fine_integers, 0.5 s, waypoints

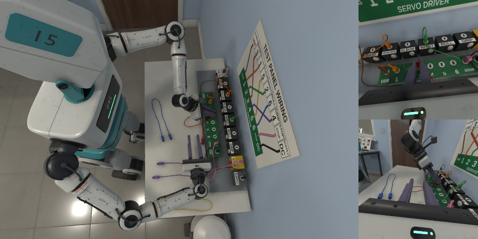R 481 4 125, -22 96 -17, 98 22 0, 33. L 570 176 74, 70 16 -70, 22 -98 0, 11. Base. Camera 446 -267 1069, -5 35 -93, 99 16 1
48067,423,12546,-11515,-14434,-9761,3301,56981,17623,7359,-27989,-3128,-11794,1095,0,0,0

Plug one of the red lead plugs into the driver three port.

48098,433,12502,-11528,-14490,-9727,3301,56873,17536,5409,-28069,-3104,-11679,0,-2,1,-1
